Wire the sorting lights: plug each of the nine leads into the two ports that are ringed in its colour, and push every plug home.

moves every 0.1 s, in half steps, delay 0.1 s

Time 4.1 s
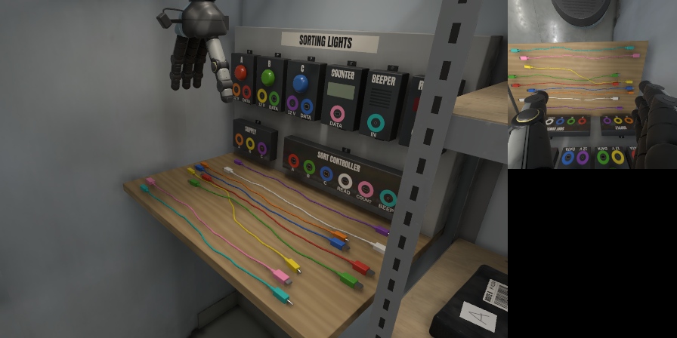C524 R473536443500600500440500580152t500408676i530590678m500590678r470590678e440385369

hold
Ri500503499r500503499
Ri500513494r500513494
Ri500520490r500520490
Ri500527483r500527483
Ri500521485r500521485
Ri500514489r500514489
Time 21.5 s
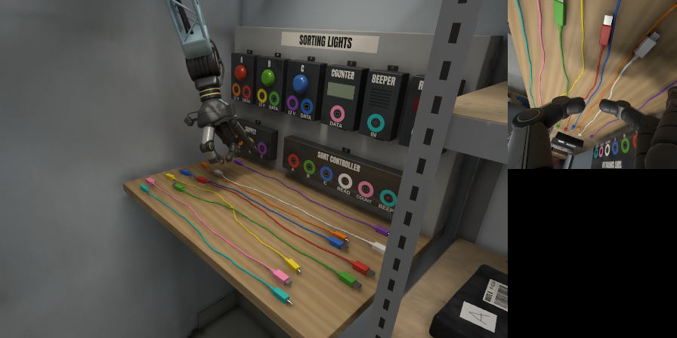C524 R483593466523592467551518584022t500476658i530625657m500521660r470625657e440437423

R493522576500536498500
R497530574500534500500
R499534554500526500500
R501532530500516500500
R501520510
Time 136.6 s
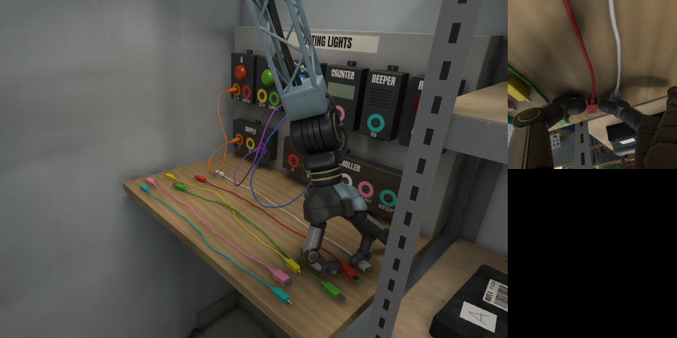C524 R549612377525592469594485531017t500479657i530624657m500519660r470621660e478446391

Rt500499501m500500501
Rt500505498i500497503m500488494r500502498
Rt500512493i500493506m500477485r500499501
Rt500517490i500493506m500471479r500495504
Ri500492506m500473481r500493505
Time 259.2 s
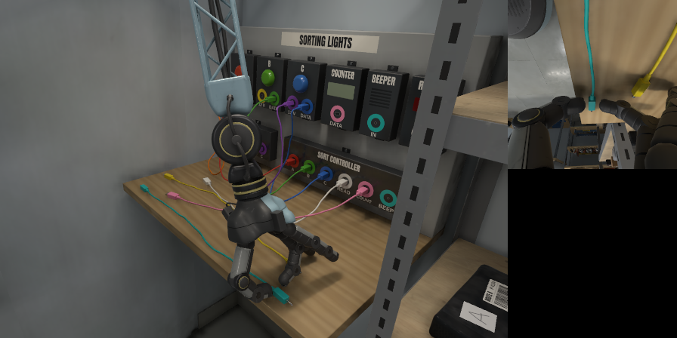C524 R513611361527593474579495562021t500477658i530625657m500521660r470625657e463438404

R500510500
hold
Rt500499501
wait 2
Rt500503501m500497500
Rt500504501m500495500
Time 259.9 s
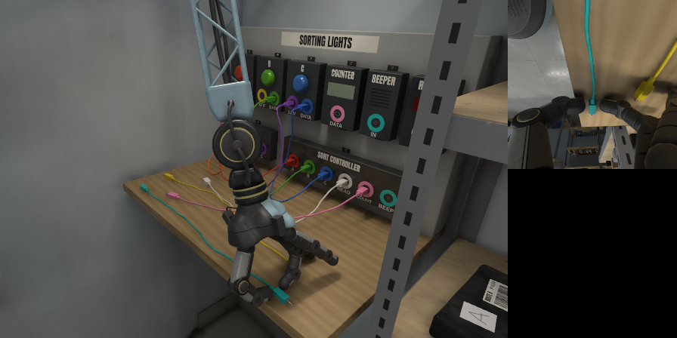C524 R513612361527593474579495562021t500477657i530625657m500521660r470625657e464440404

Rm500495500
Rt500503501m500495500
Rt500503501m500495500
Rm500495500
Rt500498501m500499500
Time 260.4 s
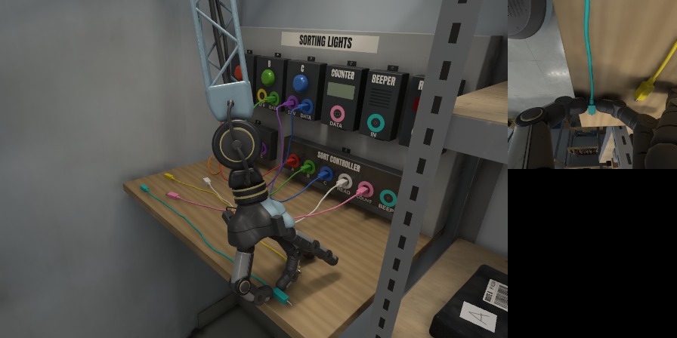C524 R513612361527593474579495562010t500481657i530625657m500514661r470625657e464439404

Rt500505497i500496503m500488493r500496503
Rt500513492i500493506m500477484r500493506
Rt500518489i500493506m500471478r500493506
Ri500492506m500473480r500492506
Rt500519490i500492506m500471480r500492506
Rr500492506
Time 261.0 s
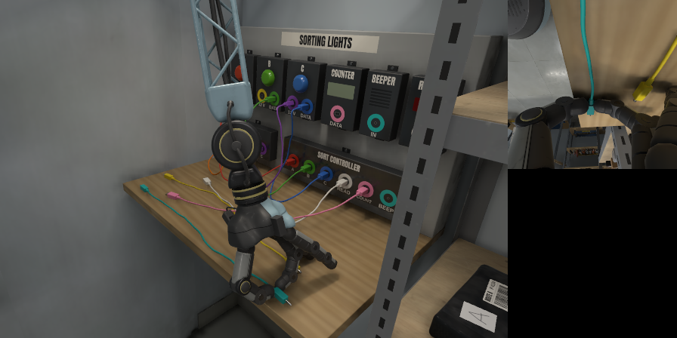C524 R513613362528593475578494562006t500482656i530622659m500512659r470617663e465439403

Ri500492506r500492505
Rm500470478r500492505
Ri500506495r500509493
Ri500510490r500518487
Ri500511490r500517487
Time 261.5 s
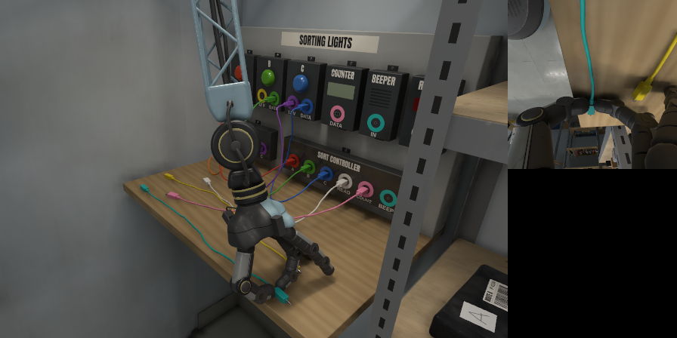C524 R513613362528593475578493562006t500483656i530621659m500512659r470608669e465439403

Ri500506495r500510492
Ri500500501
Ri500495504
Ri500497503
hold
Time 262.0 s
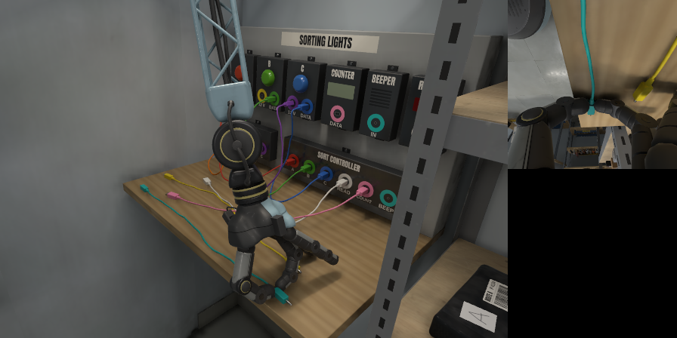C524 R513613362527593474579494562006t500483656i530628653m500513659r470626656e464440404

hold
hold
R504480498500498500500
R512458497500494500500
R532438497500482502500
R548434499502470504500
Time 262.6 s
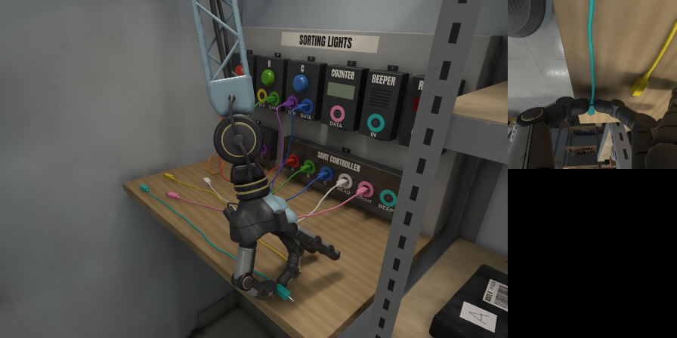C524 R514609361527593474577495563006t500483656i530628654m500512660r470626656e463436403

R566438502501464506500
R574448505501462506500
R577458514500462504500
R576462520500464504500
R578466528500464504500
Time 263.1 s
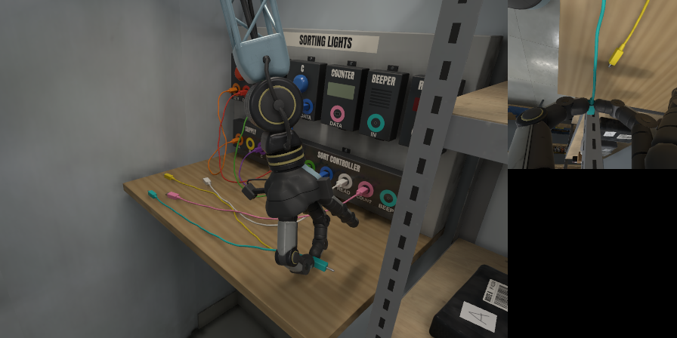C524 R530595363530594483555497583006t500483656i530628654m500512660r470626656e467423389

R577470538500462502500
R574476545500462500500
R571478551498462500500
R569480555498464500500
R565484559500462500500
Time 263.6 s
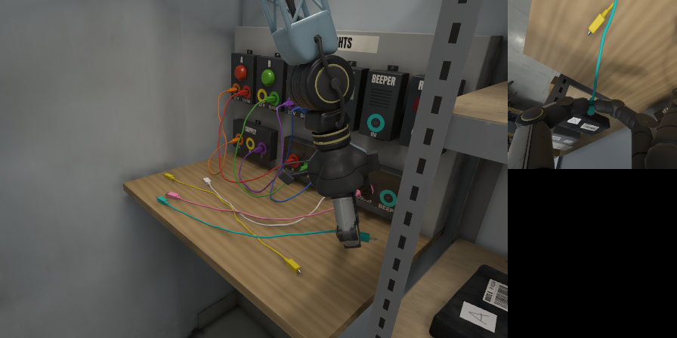C524 R549588372532595492525500597006t500483656i530628654m500512660r470626656e471421380

R558488560500462500500e525512472
R555492558500462500500e524516476
R548498561500464498500e524520476
R543500558500464498500e527522468
R533504551500462498500e527522466
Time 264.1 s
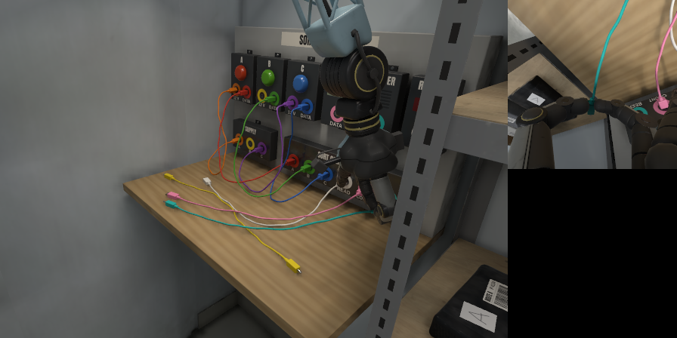C524 R564585388532595501492502600006t500483656i530628654m500512660r470626656e477425374

R525510549502462498500e530522463
R516518544502462498500
R510522541502462498500
R502526536504462498500
R501526532506462499500
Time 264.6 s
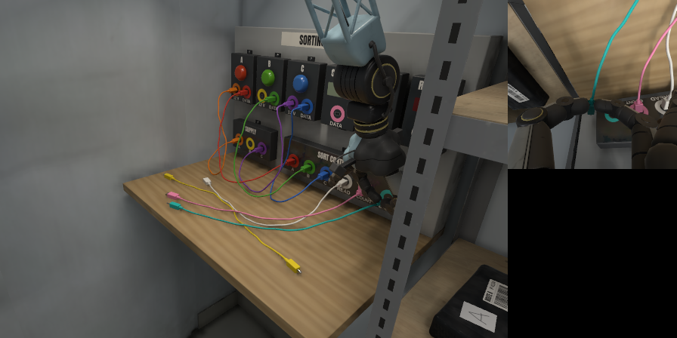C524 R570588400531594511460502591006t500483656i530628654m500512660r470626656e484431366

R503530530506464499500
R507528533504464498500
R513522531504474498500
R518510524502484500500
R513504513502492500500
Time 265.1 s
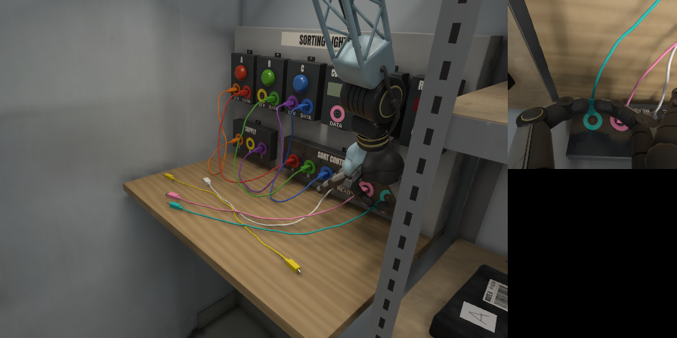C524 R572595409527594523434501575006t500483656i530628654m500512660r470626656e492441354

hold
hold
R498500500
hold
hold
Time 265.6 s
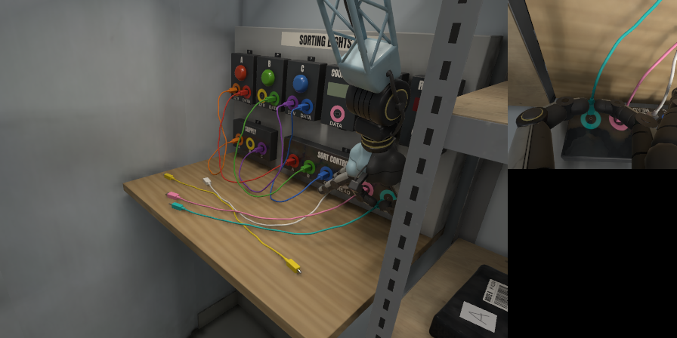C524 R574596411526593525431500573006t500483656i530628654m500512660r470626656e493443352

hold
R500498502
R500496504502500498500
R501496506
hold
R504500502
R504500502
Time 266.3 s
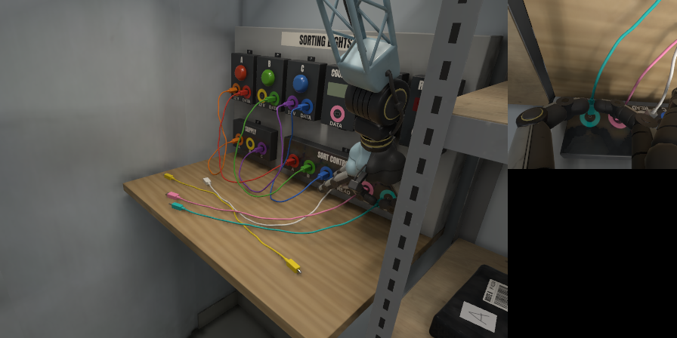C524 R574595411527593525431500573006t500483656i530628654m500512660r470626656e493443352

R506498505
R507498507
R507500509500498500500
R509500507500496500500
R509500507500494500500
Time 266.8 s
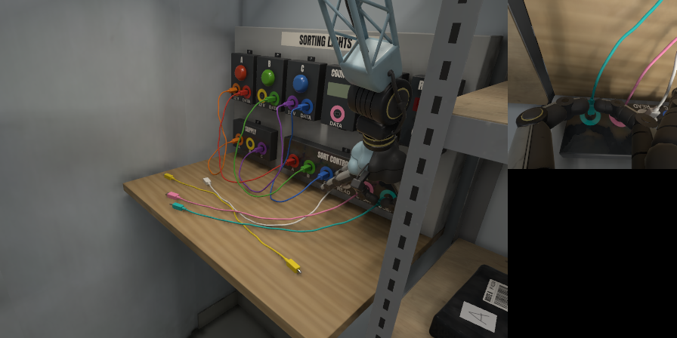C524 R575595413526593526431500572006t500483656i530628654m500512660r470626656e494444352

R511498507500494498500
R509498509500496498500
R511498511
R511498511500498500500
R511498513
